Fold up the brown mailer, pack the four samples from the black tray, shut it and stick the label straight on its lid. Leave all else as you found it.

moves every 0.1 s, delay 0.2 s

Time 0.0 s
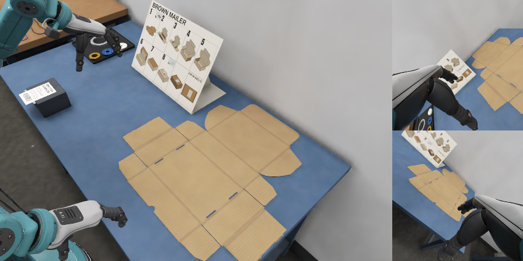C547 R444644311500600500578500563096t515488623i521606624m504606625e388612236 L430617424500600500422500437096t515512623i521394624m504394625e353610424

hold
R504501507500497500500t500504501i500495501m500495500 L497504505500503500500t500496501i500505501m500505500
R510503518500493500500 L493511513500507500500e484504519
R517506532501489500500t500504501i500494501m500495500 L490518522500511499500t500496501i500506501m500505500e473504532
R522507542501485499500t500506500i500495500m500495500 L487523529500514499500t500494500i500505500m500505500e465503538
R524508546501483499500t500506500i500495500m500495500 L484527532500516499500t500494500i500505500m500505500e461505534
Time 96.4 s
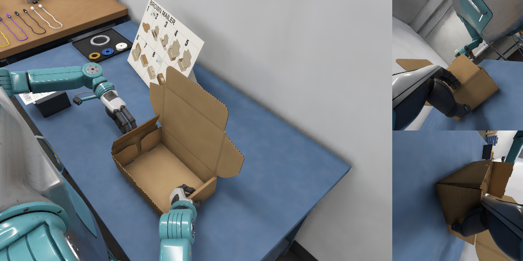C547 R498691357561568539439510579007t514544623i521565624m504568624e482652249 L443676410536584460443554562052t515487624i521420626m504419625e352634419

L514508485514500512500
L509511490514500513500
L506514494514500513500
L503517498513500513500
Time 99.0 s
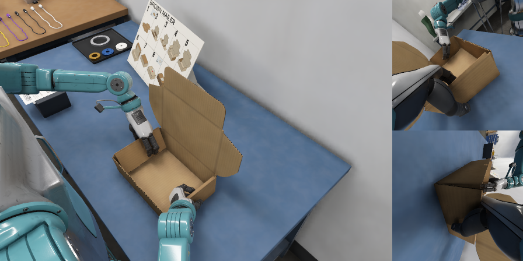C547 R498691357562568538440510579007t514544623i521565624m504568624e481652250 L454689407500600500433500574049t515482624i521418625m504418626e370633424

Li500501500m500501500
Lt500497500
Lt500497500
Lt500497500i500501500
Lt499497500m500501500
Lt499497500
Lt500497500
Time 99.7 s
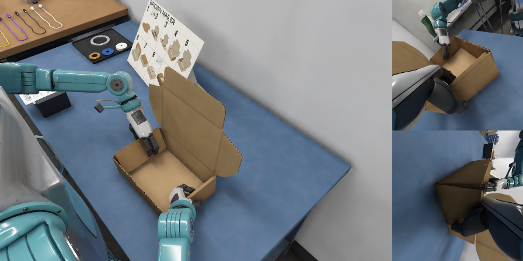C547 R498691357562568538440510579007t514544623i521565624m504568624e481652250 L454689407500600500433500574043t515476624i521418625m504418626e370633424

Lt500497500i500501500
Lt500497500
Lt500497500
Lt500497500m500501500
Lt500497500
Lt500497500
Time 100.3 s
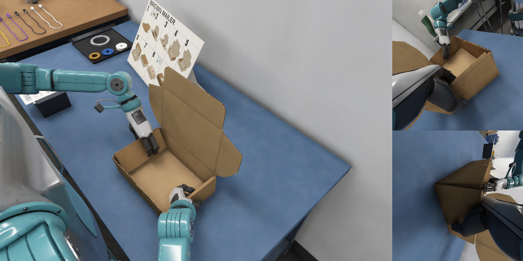C547 R498691357562569538440510579007t514544623i521565624m504568624e481652250 L454689407500600500433500574037t515470624i521418625m504417626e370633424

hold
Lt500498500
Lt500498500
Li500501500
Lt500497500
Lm500501500
Lt499497500
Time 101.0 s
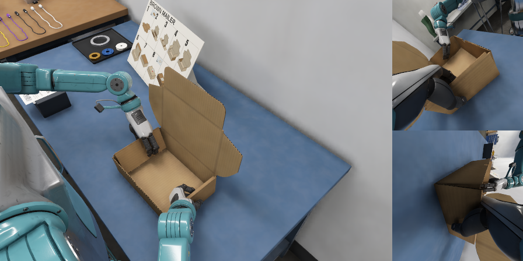C547 R498691357562568538440510579007t514544623i521565624m504568624e481652250 L454689407500600500432500574034t516466624i522417625m504417626e370633424

hold
Lt500497500
Lt500497498i499504500m500502499
Lt502486494i499512499m500507499
Lt503476489i499519498m500511498
L501501500503500497500t503474488i499521497m500511498
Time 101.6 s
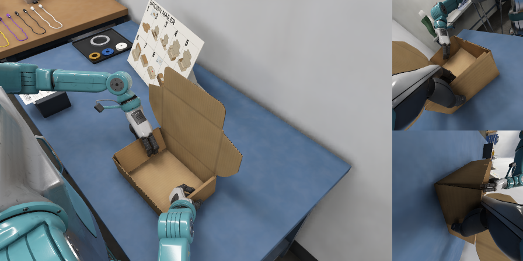C547 R498691357562568538440510579007t514544623i521565624m504568624e481652250 L454689407500600500432500574030t515463624i521418625m504417625e370633424

L500501499509501492500
L500501497514501488500t503476488m500508498
L500502496516501486500t503477489i500517496
L500502496517501484500
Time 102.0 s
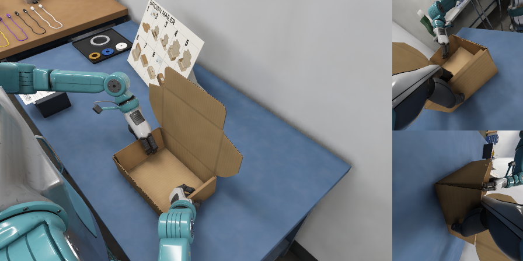C547 R498691357562568539439510579007t514544623i521565624m504568624e481652249 L453690408507599509433498574018t516458622i521424625m504424624e365633424

L499502496518501483500t503478490
L499502495518502483500
L500503495518502484500t503478489i499516496m500504499
L500504496519502484500
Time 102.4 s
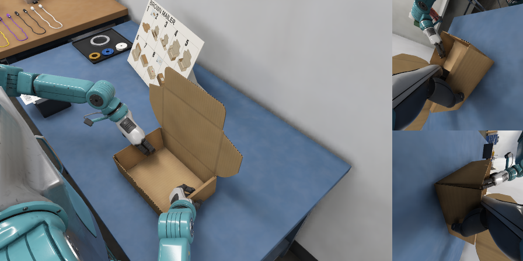C547 R498691357562568538440510579007t514544623i521565624m504568624e481652250 L453690408529590532433495574014t516456622i522427625m504427624e354634421

L500504496519502484500
L501505496515501487500t503477489
L501507497
L501511498503501498500i499513497m500503500
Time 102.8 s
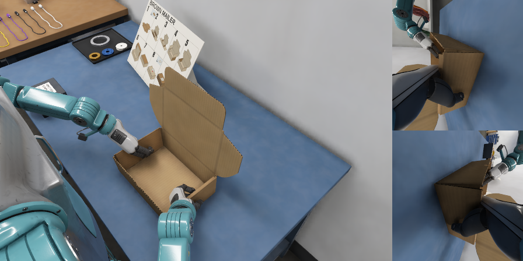C547 R498691357562568538440510579007t514544623i521565624m504568624e481652250 L453690408548571552433491574011t515456622i522429624m504430623e346638412

L501514499t503475488i499513497
L501516499
L501517499
L501517499
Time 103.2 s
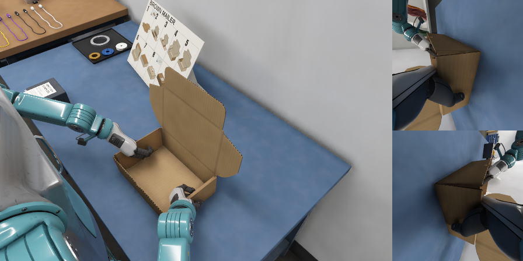C547 R498691357562568538440510579007t514544623i521565624m504568624e481652250 L453691408548569554432490573008t515457623i521434624m504433623e347638412

L501517499
hold
hold
Lt505474487i500505499
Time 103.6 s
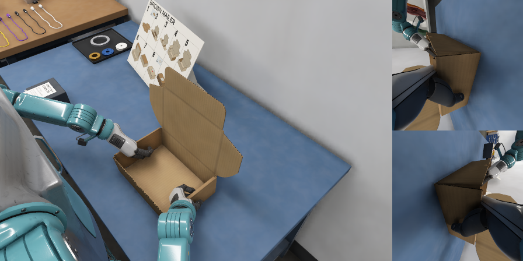C547 R498691357562568538440510579007t514544623i521565624m504568624e481652250 L453691407547570554432490572007t514457623i521438623m504433623e347639412

hold
hold
hold
L501516500t505478490i500502499m500498500
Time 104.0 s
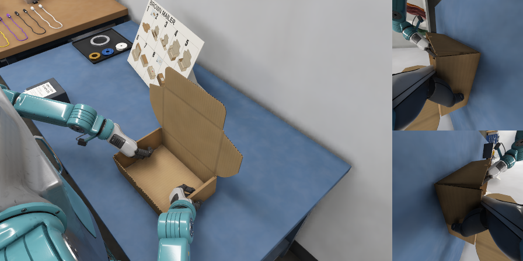C547 R498691357562568538440510579007t514544623i521565624m504568624e481652250 L453691407547570554432489572007t513457623i521438623m504433623e347639412

L501517500t504481492i500500499m500497501
L501518500t504484493i500498500m500497501
L501519500t504485494i500498501m500497501
L501519500t504486495i500497501
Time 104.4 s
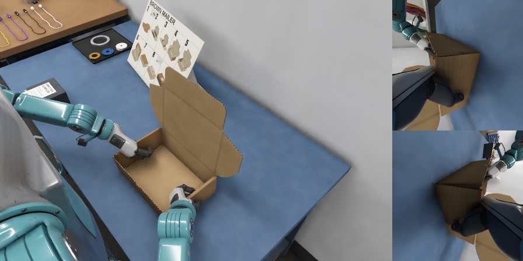C547 R498691357562568538440510579007t514544623i521565624m504568624e481652250 L453692407547570554432489572009t513458623i521437623m504431623e347639412

Lt504486495
L500519501t504486495i500498500m500499500
Lm500499500
Lt504486495i500499500
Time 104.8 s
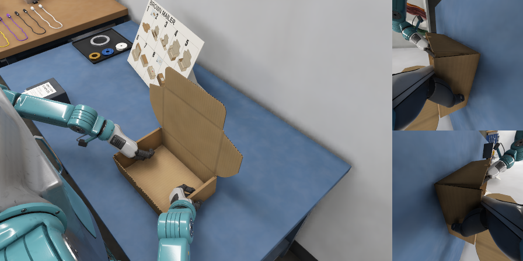C547 R498691357562568538440510579007t514544623i521565624m504568624e481652250 L453692407547570554432490573014t513460624i521434624m504428624e347639412

hold
hold
hold
Lt504486495i500499500
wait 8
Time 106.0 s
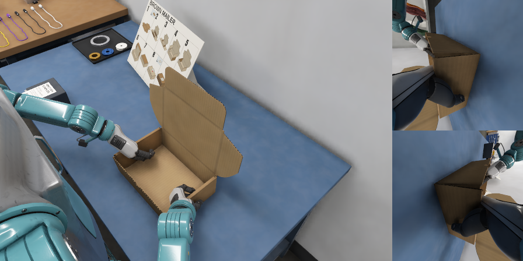C547 R498691357562568538440510579007t514544623i521565624m504568624e481652250 L453692407546571554432490573016t513461624i521432624m504428624e348639412

hold
hold
hold
hold
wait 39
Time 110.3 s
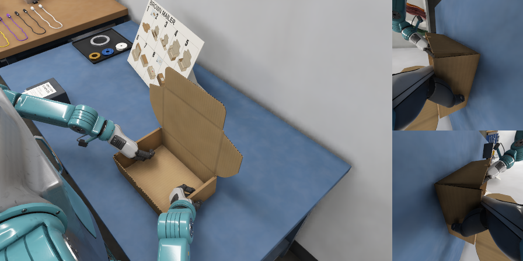C547 R498691357562568538440510579007t514544623i521565624m504568624e481652250 L453692407546571554432490573016t513461624i521432624m504428624e348639412

hold
hold
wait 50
R502509499 L500512501t504487495
R501508499 L500507501t503495498i500499501
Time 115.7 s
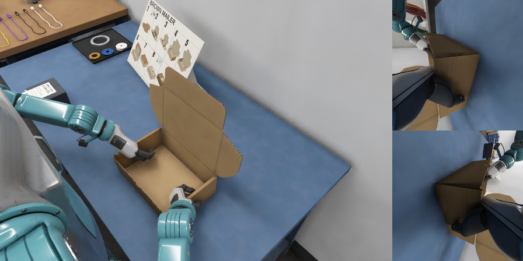C547 R498691357562568538440510579007t514544623i521565624m504568624e481652250 L453692407546571554432489573016t513461624i521432624m504428624e348639412

R501505500 L500504501t503509500i500497501m500500501
R500504500 L500502501t502518501i500496501
R500504500 L500501501t501518501
Rt501511496 L499499500t500511500
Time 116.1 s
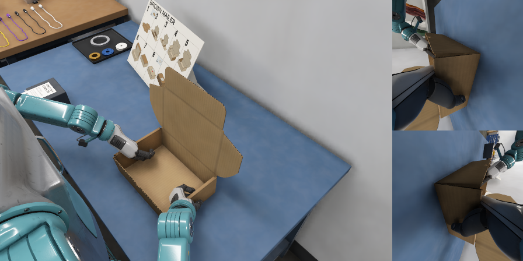C547 R498691357563568538440511579007t515544623i521565624m504568624e481653250 L453692407548569554433489573025t515468624i521429625m504427625e347639412

L499488499498501498500
L498475499493501500500
Ri500495499m500499500 L497461500488500502500
L493453500486500505500
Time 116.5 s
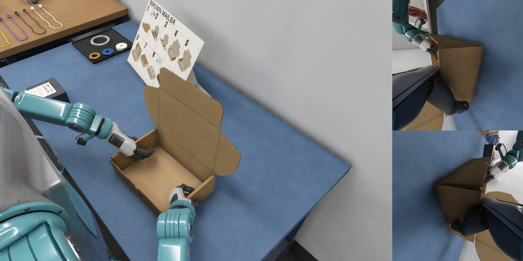C547 R498691357562567540439510579006t515546623i521566624m504568624e481652249 L453684406548572550433494574036t515479624i521428625m504428625e346636414

L487451503484500510500
L481455507483500514500e498459526
L478463513482497516500
L478472518482494514500
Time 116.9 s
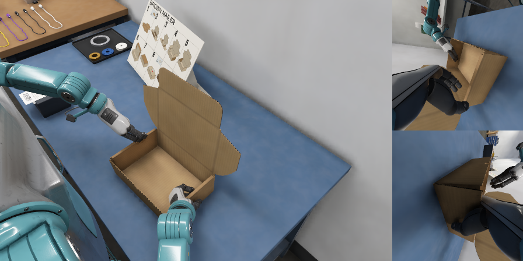C547 R498691357562567540439510578006t515546623i521566624m504568624e481652249 L446665408536588532432501574036t515479624i521428625m504428625e345620426

L482483525482489510500
L486494531483485507500
L489502534484482505500
Rt500510497 L490505535485481503500
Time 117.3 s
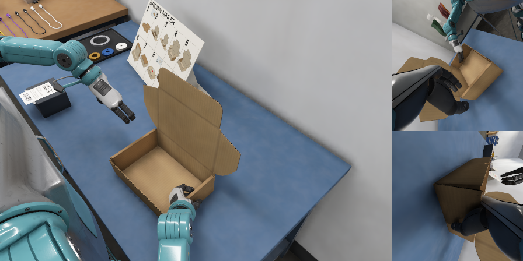C547 R498691357562567540439510578006t515546623i521566624m504568624e481652249 L438660418519597513420508560036t515479624i521428625m504428625e341608429

L492507536486481502500
Ri500494499 L495510537488480502500
Rt500510496m500498500 L504516538491480500500
L514522538494481498500
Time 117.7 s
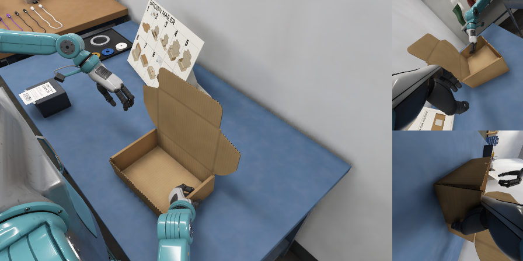C547 R498691357562567540439510578006t515546623i521566624m504568624e481652249 L435662431515599500408514536036t515479624i521428625m504428625e338605429

L522526537497482497500
L525528536499482497500
L527529535500483496500
L527529534501484496500
